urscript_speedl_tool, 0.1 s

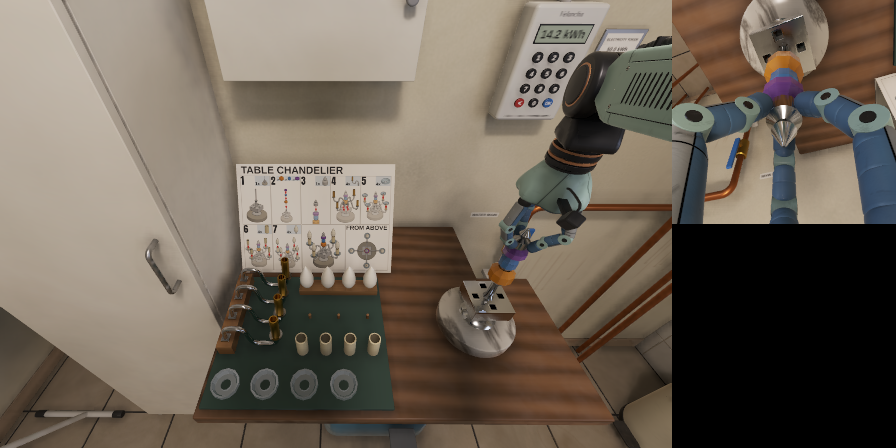R 330 350 360, 0 100 0, -66 0 75, 20, tips 0 -18 146, 16 8 146, -15 9 146. Base. Head 0 41. Camera 636, 0 66 75, 100 0 0

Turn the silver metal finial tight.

speedl(in_tool([0.003, -0.004, 0.004, 0.00, 0.00, 2.09]), a=5)
rq_move(246)
set_thumb([0.000, 0.000, 0.000])
set_index([0.000, 0.000, 0.000])
set_middle([0.000, 0.000, 0.000])
set_base([0.000, 0.000, 0.00])
set_head([0.00, 0.00])
